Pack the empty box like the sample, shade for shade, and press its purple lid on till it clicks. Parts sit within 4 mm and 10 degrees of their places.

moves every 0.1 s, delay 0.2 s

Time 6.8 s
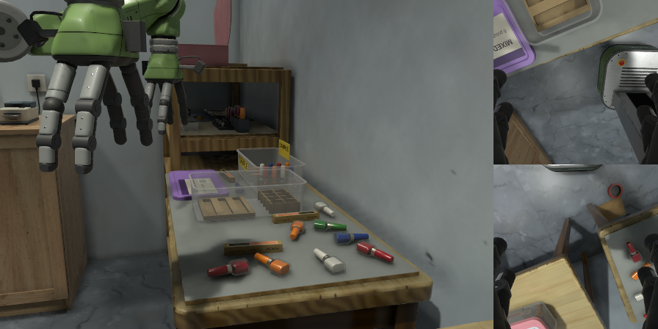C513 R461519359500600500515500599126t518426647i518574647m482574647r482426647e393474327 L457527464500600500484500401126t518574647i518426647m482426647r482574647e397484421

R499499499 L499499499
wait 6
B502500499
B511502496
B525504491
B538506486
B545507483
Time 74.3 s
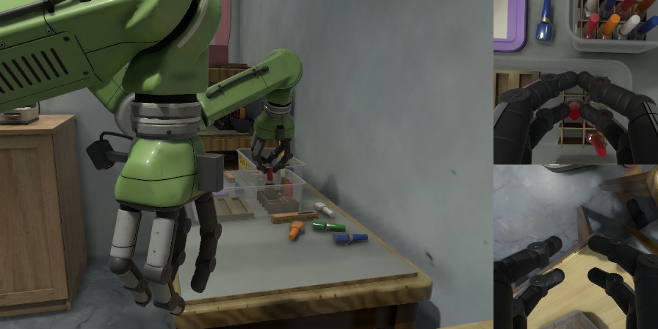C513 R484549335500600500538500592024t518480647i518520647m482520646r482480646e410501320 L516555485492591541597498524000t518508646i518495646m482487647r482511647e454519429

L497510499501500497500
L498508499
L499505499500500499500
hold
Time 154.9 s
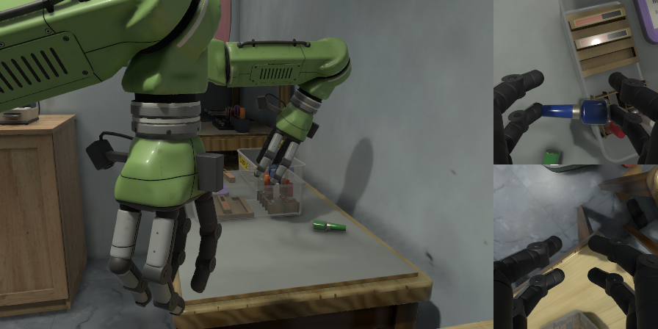C513 R484549335500600500538500592024t518480647i518520647m482520646r482480646e410501320 L515550450455586523522486597061t518539647i518462647m482460646r482541646e468489423

Re501498500 L509533482498536513500e507520481
L504536489497529512500
L501535495497521511500m500516498r500483498
L500530499498511507500
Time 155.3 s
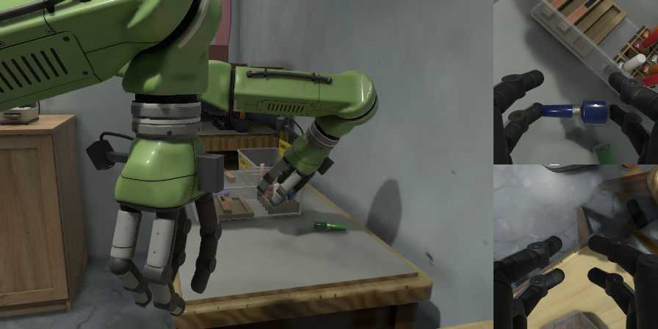C513 R484549335500600500538500592024t518480647i518520647m482520646r482480646e409500320 L520563443456577546566494575061t518539647i518462647m482460646r482541647e472497415

L499523500499504504500m500517498r500482498
L499515500
L499508500
L499503500m500518498r500482498
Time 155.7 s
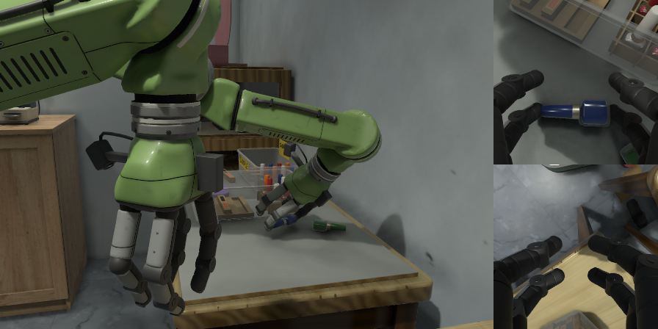C513 R484549335500600500538500592024t518480647i518520647m482520646r482480646e409500320 L520572443455574549574501567061t518539647i518462647m482460646r482540647e475500414

Lr500481497
hold
Lm500519498
Lt500503500i500497500m500516498r500484498
Lt500508500i500491500m500510499r500490499
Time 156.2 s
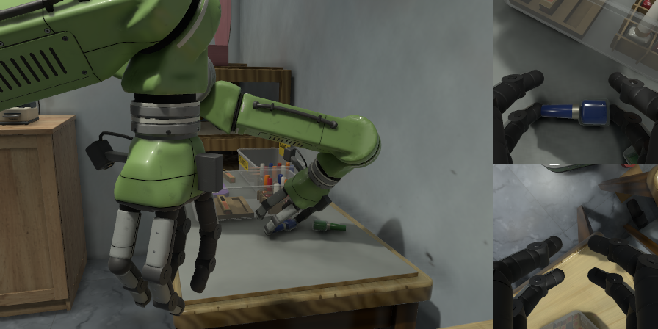C513 R484549335500600500538500592024t518480647i518520647m482520646r482480646e409500320 L520574443455575549574500568061t518539647i518462647m482459647r482540647e476501414

Lt500508500i500492500m500509499r500491499
Lm500508499r500492499
Lm500507500r500493500
Lm500506500r500494500
Lm500504500r500496500
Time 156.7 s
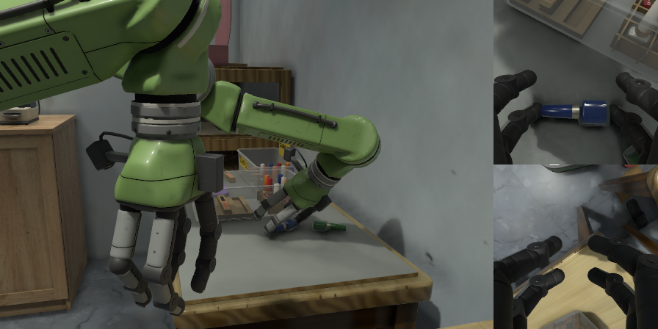C513 R484549335500600500538500592024t518480647i518520647m482520646r482480646e409500320 L520574443455575549574500568077t518547647i518454647m482459647r482541647e475501414

Lm500504500r500497500
Lm500502500r500498500
Lr500499499
Lm500500499r500500499
Lr500500499
Lm500499500r500501500
L500497498m500498500r500502500
L502494496m500497500r500502500
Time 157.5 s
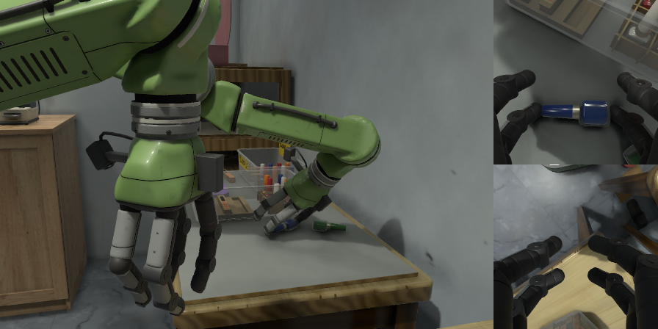C513 R484549335500600500538500592024t518480647i518520647m482520646r482480646e409500320 L520574443455575549574500568077t518547647i518454647m482458646r482542646e476501414

L504491495m500496500r500503500
L504490494r500503500
L502493496
L500497498
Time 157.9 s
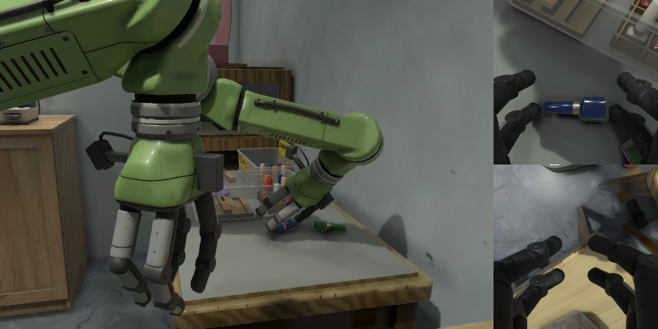C513 R484549335500600500538500592024t518480647i518520647m482520646r482480646e409500320 L521571442455575549574500568077t518547647i518454647m482455647r482545646e477499413

hold
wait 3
L499500500
hold
hold
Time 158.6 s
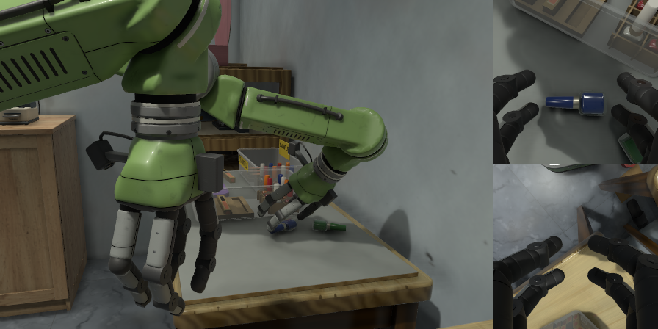C513 R484549335500600500538500592024t518480647i518520647m482520646r482480646e409500320 L522570441455575549574500568077t518547647i518454647m482453647r482546646e477498413

L499499500
hold
L499498499t500497500i500503500m500503500r500497500
L502493496499497499500t500491500i500508500m500508500r500491500
L505489493498493498500t500488500i500512500m500512500r500488500
L505487493497485495500t500488500i500512500m500512500r500488500
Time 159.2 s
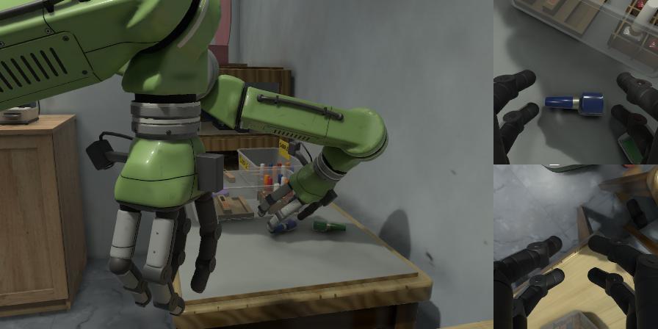C513 R484549335500600500538500592024t518480647i518520647m482520646r482480646e409500320 L522570441455575549573500568075t518546647i518455647m482454647r482545646e477498413

L503488494495476493500t500488500i500512500m500512500r500488500
L500488495494469490500t500488500i500512500m500512500r500488500e503486516
L497489495494465488500t500488500i500512500m500512500r500488500e491495517
Re501499500 L492491495496463486500t500498499i500503499m500503499r500498499e479501516
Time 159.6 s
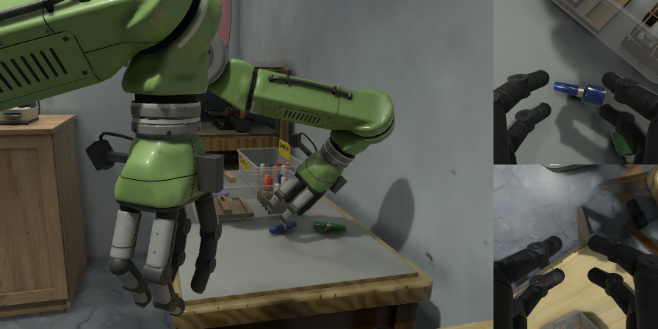C513 R484549335500600500538500592024t518480647i518520647m482520646r482480646e409500320 L524566437450581532553500585046t518530647i518468647m482468647r482531646e481492415

L488493496497463486500t500494498i500509498m500508498r500492498
L486496497499463486500t500497500i500504500m500504500r500497500
L485498497501463486500t500497500i500504500m500503500r500497500
L486500498503463486500t500496499i500506498m500506498r500494499
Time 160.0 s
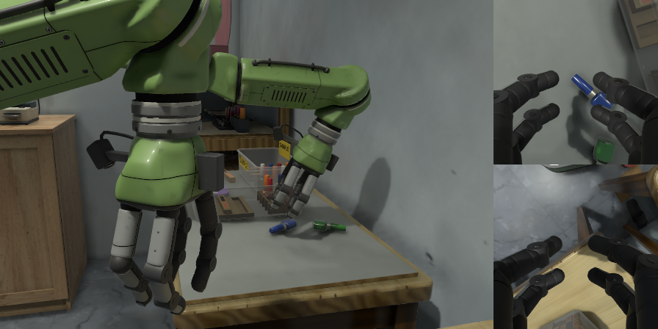C513 R484549335500600500538500592024t518480647i518520647m482520646r482480646e409500320 L520563435462592499497499600025t518521646i518479646m482478646r482521645e469492423

L486502498505464487500t500501500i500499500m500499500r500501500
L487502498505468489500t500498499i500504499m500504499r500497499
L488503498505474492500t500501502i500498502m500498502r500501502
L492505499504481495500t500499500i500502500m500502500r500498500
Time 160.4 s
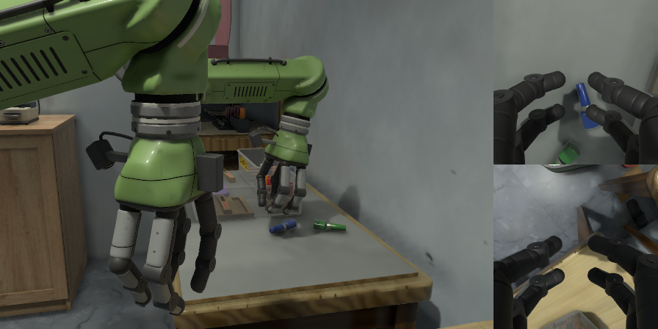C513 R484549335500600500538500592024t518480647i518520647m482520646r482480646e410500320 L516563434481598490453500588021t518519646i518482645m482481645r482519645e455494422

L495506499503488497500t500496499i500506498m500506498r500494498
L497504499502494498500t500501500i500499500m500499500r500501500
Li500497501m500498501
Lm500496502r500504502
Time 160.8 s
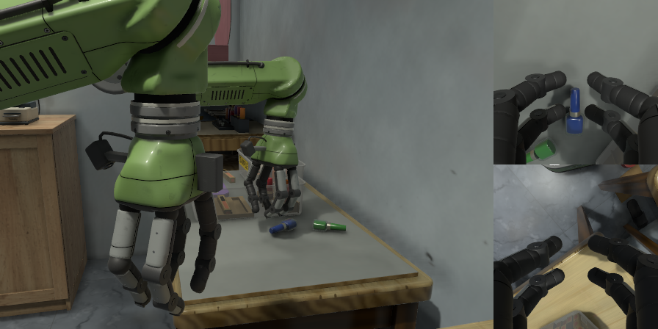C513 R484549335500600500538500592024t518480647i518520647m482520646r482480646e410500320 L514566434491599492432500574016t518517645i518485645m482484645r482516645e445496420

hold
L499500500t500498500i500501500m500501500r500499500
L500505500500501500500t500497499i500504499m500504499r500496499
L500511500t500499500i500502500m500502500r500498500
L499515499t500498499i500503499m500503499r500497499
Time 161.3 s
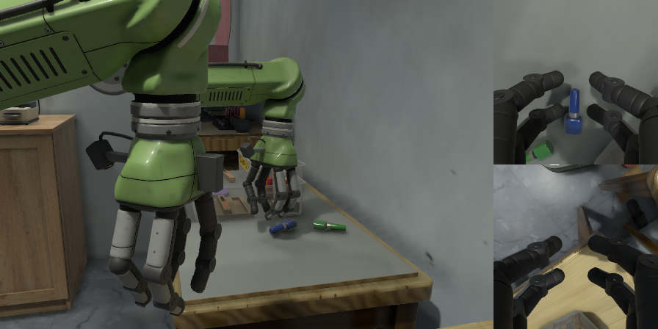C513 R484549335500600500538500592024t518480647i518520647m482520646r482480646e410500320 L513566434491599492432500573023t518520646i518481646m482481646r482520646e444497420

L499516499t500495499i500507498m500507498r500493498
L499515499500501500500t500499500i500501500m500501500r500499500
L499514499t500497500i500505499m500505499r500495499
L498510499500500500500t500503502i500495502m500496502r500504502
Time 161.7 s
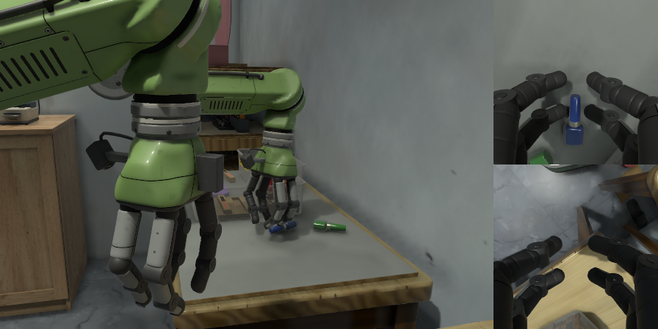C513 R484549335500600500538500592024t518480647i518520647m482520646r482480646e410500320 L514572434491599492433500574016t518516645i518485645m482484645r482516645e445499420

L499505500t500502501i500496501
L499502500
Lt500501500
Lm500497500
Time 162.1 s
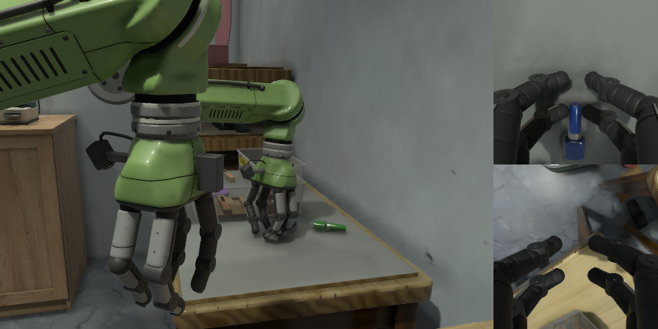C513 R484549335500600500538500592024t518480647i518520647m482520646r482480646e410500320 L513576434490599492433500574016t518516647i518484646m482485646r482516646e446500420

Lr500502500
Lt500497500i500502500m500502500r500498500
Lt500495500i500504500m500504500r500496500
L499499499500499500500t500495500
Lt500495500i500504500m500505500r500495500
Lt500495500i500504500m500504500r500495500
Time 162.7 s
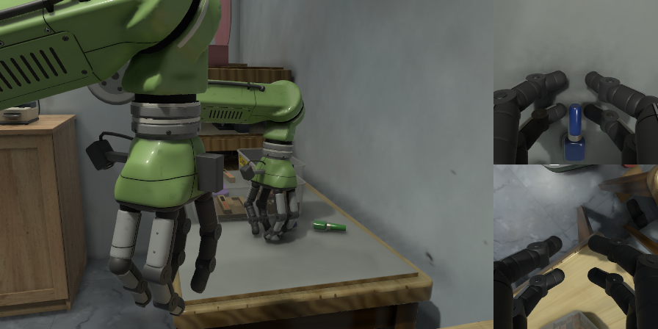C513 R484549335500600500538500592024t518480647i518520647m482520646r482480646e410500320 L514576434491599492433500574015t518515647i518484646m482484646r482516646e446501420

Lt500495500i500504500m500499500r500499500
Lt500495500i500504500m500499500r500500499
Lt500495500i500504500r500500499
Li500504500
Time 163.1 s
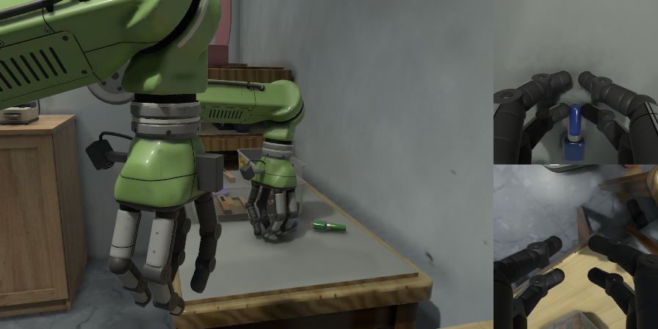C513 R484549335500600500538500592024t518480647i518520647m482520646r482480646e410500320 L514576433491599492432500574004t518509647i518488646m482487647r482513647e446500420

Li500505500
L499499500i500501500m500501500
L499497500500500499500t500498499i500501499m500502500r500499500
L499494500i500502499r500498500
L500491500502500498500
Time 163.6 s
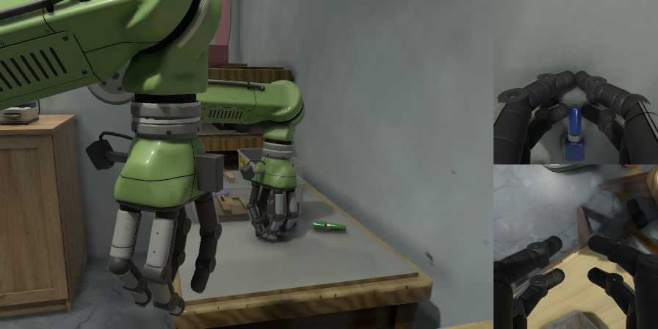C513 R484549335500600500538500592024t518480647i518520647m482520646r482480646e410500320 L514576433491599492432500574000t518505647i518492647m482486647r482514646e446500420

L500489500504500496500t500498499m500502499
L500488501507500493500r500498499
L501487501509500490500
L502487502511500489500
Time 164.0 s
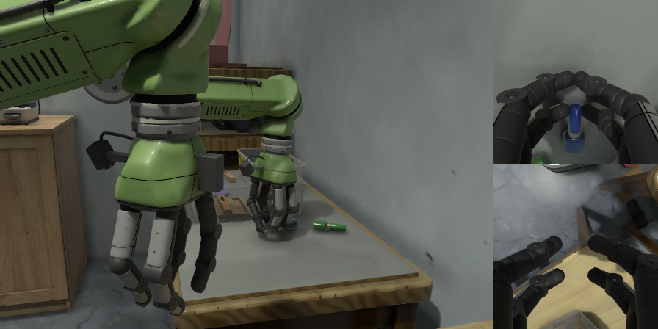C513 R484549335500600500538500592024t518480647i518520647m482520646r482480646e410500320 L514573434494600494432500574000t518505647i518491647m482487647r482513647e443500420

L502489502512500488500
L502491503511500489500
L502494503509500492500
L501496502505500495500
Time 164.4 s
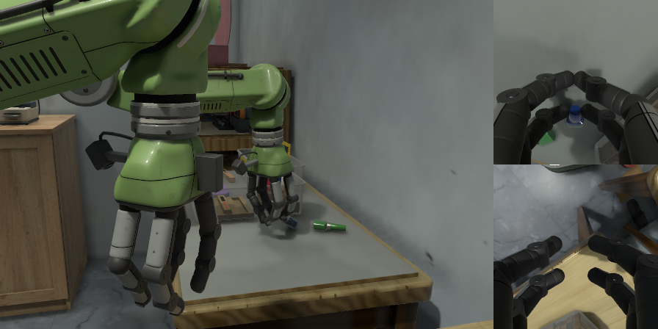C513 R484549335500600500538500592024t518480647i518520647m482520646r482480646e410500320 L515568435510599509432500573000t518505647i518491647m482487647r482513647e433501417

hold
hold
hold
Lt500497499i500504498m500504499r500496499
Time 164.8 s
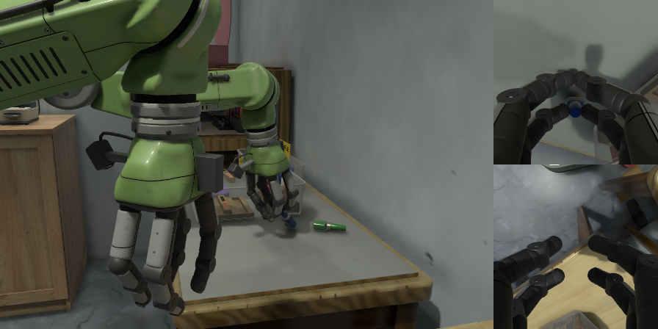C513 R484549335500600500538500592024t518480647i518520647m482520646r482480646e410500320 L516567436518597516432500574000t518505647i518491647m482487646r482513646e429502416

L499498499t500496498i500506497m500505498r500495498
L500488499500500502500
L500476500500499504500
L501463500497494504500i500505498e513493502
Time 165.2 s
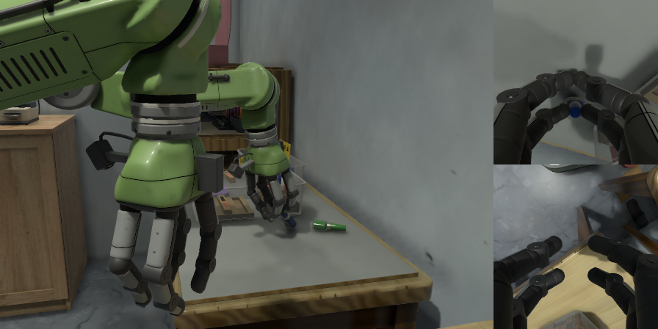C513 R484549335500600500538500592024t518480647i518520647m482520646r482480646e410500320 L516567436518597516432500574000t518504647i518492647m482487646r482513646e429502415

L501454502494487503500e517494504
L502449509489480505500e528489509
Re500500500 L503451519486474508500e538479516
L503462531483472509500
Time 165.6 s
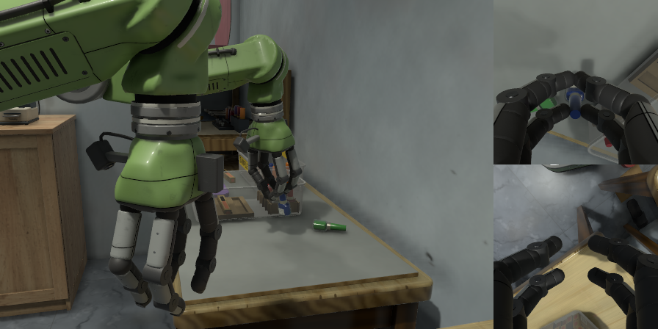C513 R484549335500600500538500592024t518480647i518520647m482520646r482480646e410500320 L517553436512598514426500567000t518504646i518492646m482487646r482513646e433500416

L502474539482472508500i500504498e537478530
Re501503500 L500485544482472506500t500497498e530482534
L500494547482472504500
L499504548481471502500
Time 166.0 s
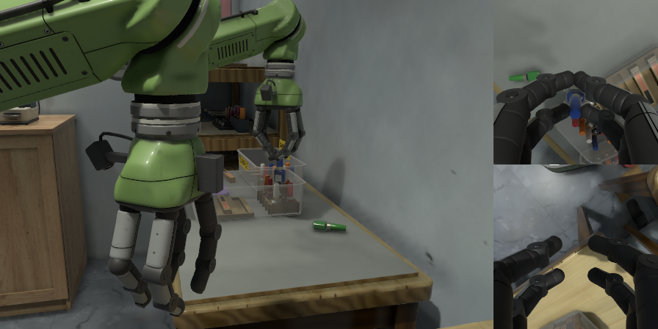C513 R484549335500600500538500592024t518480647i518520647m482520646r482480646e410500320 L518538446498600493406501535000t518504646i518492646m482487646r482513646e448490424

L498513547482472500500
L498524536485477499500
L499533522489482498500
L499532508495490498500t500498499
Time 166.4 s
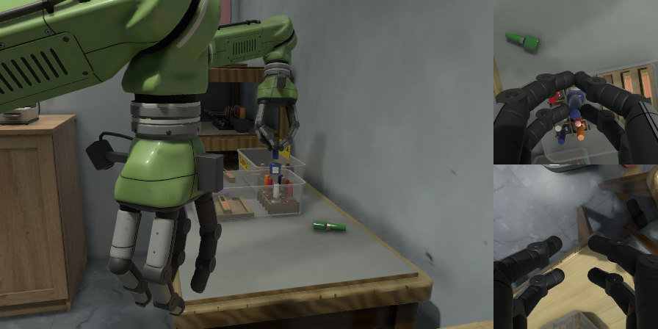C513 R484549335500600500538500592024t518480647i518520647m482520646r482480646e410501320 L519539466501594466400499495000t518504646i518492646m482487646r482513646e457484440

L499524501499496498500
L499514498
L499505498r500499500
Lm500499501
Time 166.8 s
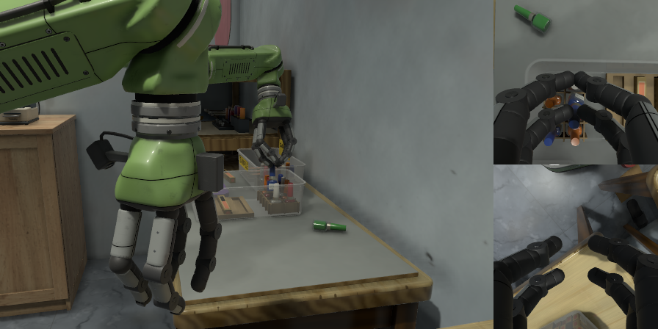C513 R484549335500600500538500592024t518480647i518520647m482520646r482480646e410501320 L520550472509590457402499478000t518505646i518492646m482491645r482509645e457489446

hold
hold
Li500503499
hold
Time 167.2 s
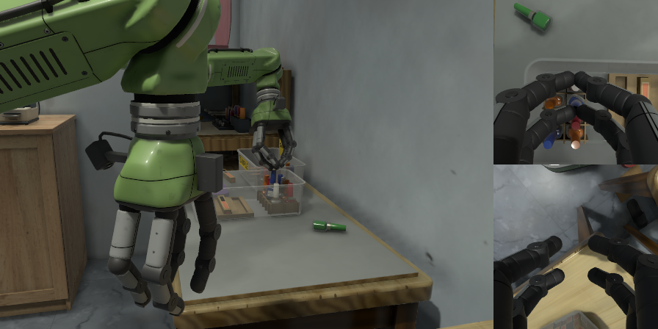C513 R484549335500600500538500592024t518480647i518520647m482520646r482480646e410501320 L520551472510590457403500478000t518505646i518492646m482493643r482508645e457490446

hold
hold
hold
hold
hold
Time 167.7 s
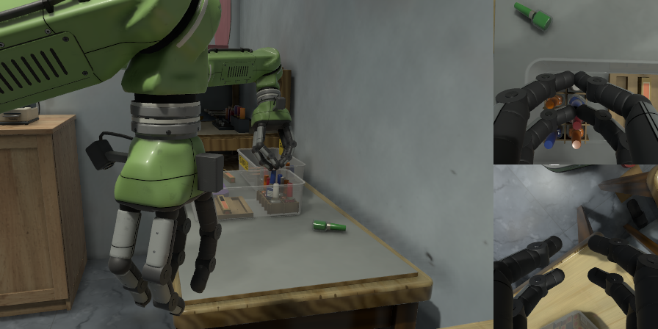C513 R484549335500600500538500592024t518480647i518520647m482520646r482480646e410501320 L520551472510590457403500477000t518505646i518492646m482493643r482508645e457490446

hold
hold
hold
hold
hold
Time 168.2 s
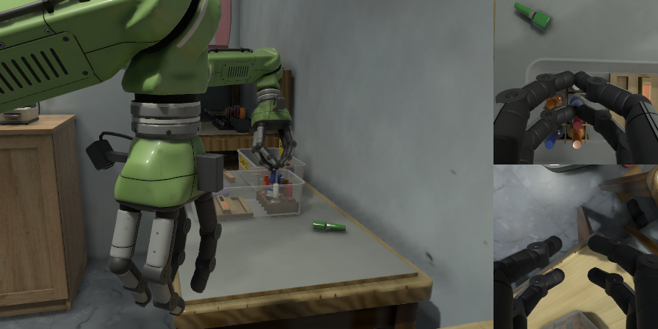C513 R484549335500600500538500592024t518480647i518520647m482520646r482480646e410501320 L520551472510590457403500477000t518505646i518492646m482493643r482508645e457490446

hold
hold
hold
hold
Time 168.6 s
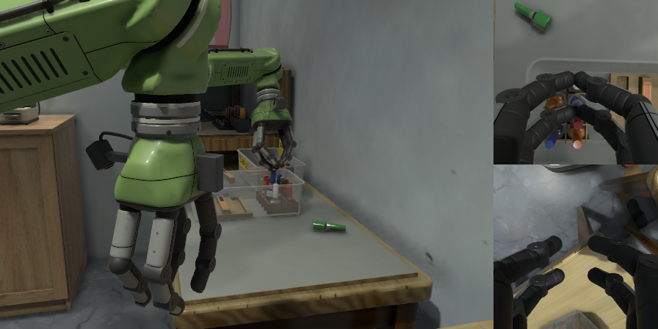C513 R484549335500600500538500592024t518480647i518520647m482520646r482480646e410501320 L520551472510590457403500477000t518505646i518492646m482493643r482508645e457490446

hold
hold
hold
hold
hold
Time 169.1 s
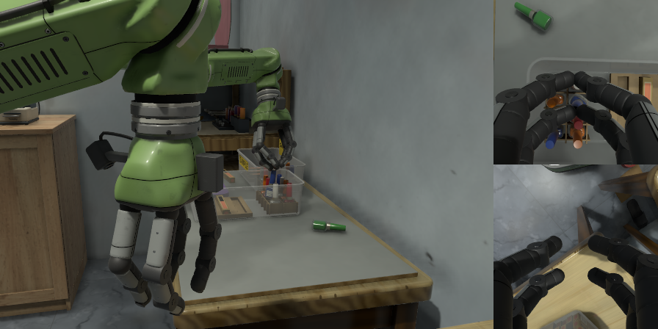C513 R484549335500600500538500592024t518480647i518520647m482520646r482480646e410501320 L520551472510590457403500477000t518505646i518492646m482493643r482508645e457490446

hold
hold
hold
hold
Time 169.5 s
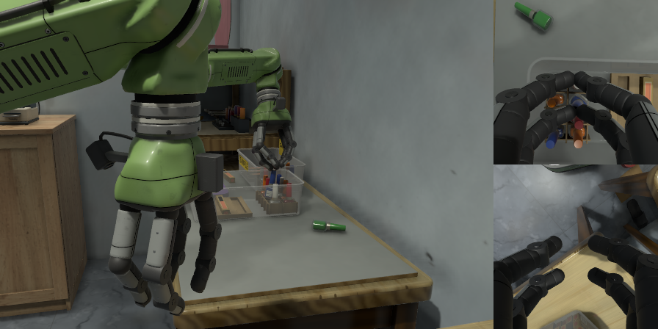C513 R484549335500600500538500592024t518480647i518520647m482520646r482480646e410501320 L520551472510590457403500477000t518505646i518492646m482493644r482508645e457490446

hold
hold
hold
hold
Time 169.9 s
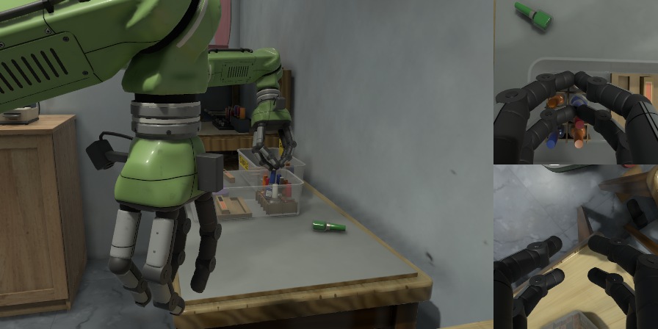C513 R484549335500600500538500592024t518480647i518520647m482520646r482480646e410501320 L520551472510590457403500477000t518505646i518492646m482493644r482508645e457490446

hold
hold
hold
hold
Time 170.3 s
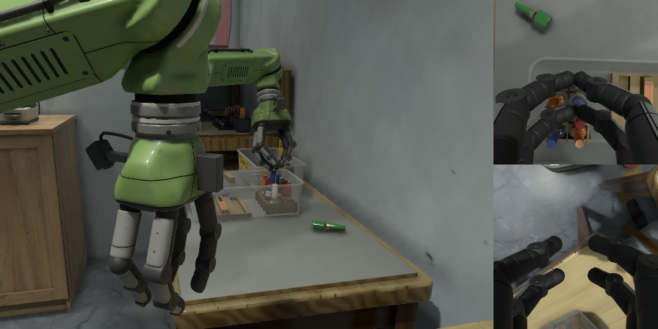C513 R484549335500600500538500592024t518480647i518520647m482520646r482480646e410501320 L520551472510590457403500478000t518505646i518492646m482493644r482508645e457490446

hold
hold
hold
hold
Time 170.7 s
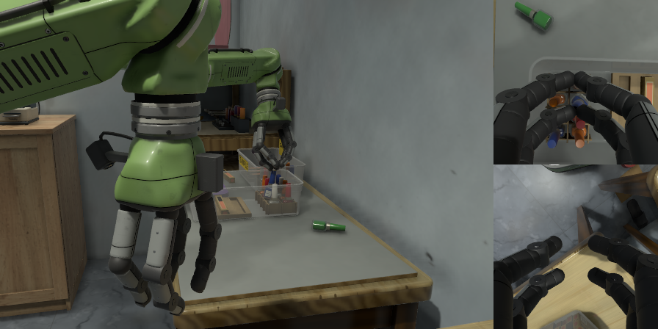C513 R484549335500600500538500592024t518480647i518520647m482520646r482480646e410501320 L520551472510590457403500478000t518505646i518492646m482493644r482508645e457490446

hold
hold
hold
hold
